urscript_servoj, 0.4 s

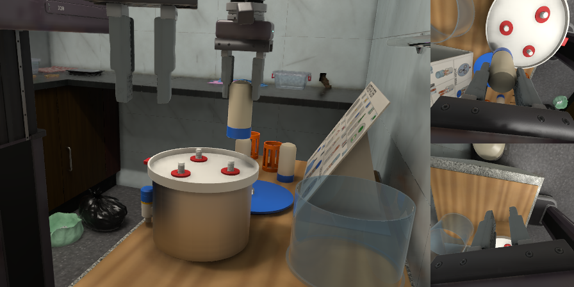R joints 26 38 21 81 0 39 -135, 470 -388 328, 0 -1 -100, -94 -33 0, 26. L joints -28 49 17 75 0 39 120, 481 -36 284, 0 1 -100, -100 -3 0, 43. Torso joints 929. Base. Camera 636 -704 375, -28 92 -27, 95 30 4
servoj([0.4499, 0.6662, 0.3630, 1.4196, -0.0060, 0.6843, -2.3572]) # right
rq_move(186) # right
servoj([-0.4912, 0.8594, 0.2950, 1.3128, -0.0071, 0.6785, 2.0928]) # left
rq_move(139) # left
set_torso([0.929])
set_base([0.000, 0.000, 0.0000])

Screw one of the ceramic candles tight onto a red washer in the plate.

servoj([0.4481, 0.6649, 0.3632, 1.4208, -0.0062, 0.6844, -2.3553]) # right
servoj([-0.5840, 0.9758, 0.2362, 1.1643, 0.0013, 0.7627, 2.6260]) # left
rq_move(153) # left
set_base([0.000, 0.000, -0.0001])
